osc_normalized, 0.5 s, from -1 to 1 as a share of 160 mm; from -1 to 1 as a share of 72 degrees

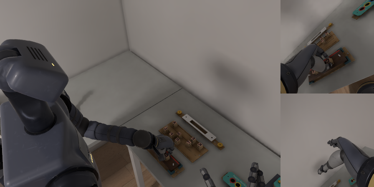R 418 -277 1305, 50 87 3, 85 -50 20, 96, tips 15 -12 123, 21 106 124, 4 106 125, -13 107 122, -28 104 102. L 434 100 867, -1 1 -100, -99 -17 1, 6, tips 15 -31 124, 16 -60 125, 7 -44 67, -10 -41 60, -21 -40 55. Camera 145 -516 1878, 24 70 -67, 90 -42 -12

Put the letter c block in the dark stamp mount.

[0.000, 0.000, 0.000, 0.000, 0.000, 0.000, -1.00, 0.000, 0.000, 0.000, 0.000, 0.000, 0.000, 0.000, 0.000, 0.000, 0.000, 0.000, 0.000, 0.000, 0.000, 0.000, 0.004, -0.020, -0.028, 0.000, 0.000, 0.000, 1.00, 0.000, 0.000, 0.000, 0.000, 0.000, 0.000, 0.000, 0.000, 0.000, 0.000, 0.000, 0.000, 0.000, 0.000, 0.000]
